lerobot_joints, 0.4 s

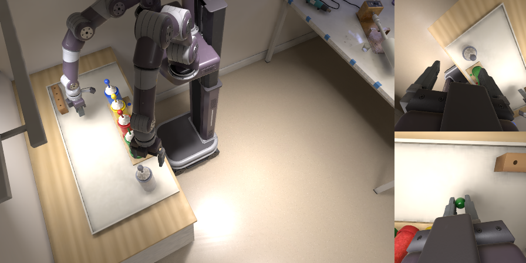R joints -13 82 8 63 -1 16 2, 562 -71 903, 18 4 -98, 21 -98 0, 23. L joints 44 17 29 103 1 21 -1, 346 459 1161, 12 11 -99, 69 -72 1, 94. Torso joints 935. Base. Camera 362 883 2101, -22 -42 -88, -89 46 0
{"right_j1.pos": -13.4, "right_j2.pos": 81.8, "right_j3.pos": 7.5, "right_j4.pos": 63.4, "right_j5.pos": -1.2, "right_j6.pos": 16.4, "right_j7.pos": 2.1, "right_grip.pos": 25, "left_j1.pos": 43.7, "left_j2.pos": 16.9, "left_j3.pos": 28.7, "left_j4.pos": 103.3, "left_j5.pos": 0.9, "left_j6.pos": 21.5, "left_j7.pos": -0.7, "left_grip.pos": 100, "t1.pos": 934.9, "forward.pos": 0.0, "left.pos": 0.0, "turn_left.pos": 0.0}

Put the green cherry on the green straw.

{"right_j1.pos": -20.4, "right_j2.pos": 64.9, "right_j3.pos": 10.5, "right_j4.pos": 77.9, "right_j5.pos": 0.0, "right_j6.pos": 16.5, "right_j7.pos": 0.5, "right_grip.pos": 17, "left_j1.pos": 43.7, "left_j2.pos": 16.9, "left_j3.pos": 28.7, "left_j4.pos": 103.3, "left_j5.pos": 0.9, "left_j6.pos": 21.5, "left_j7.pos": -0.7, "left_grip.pos": 100, "t1.pos": 934.9, "forward.pos": 0.0, "left.pos": 0.0, "turn_left.pos": 0.0}
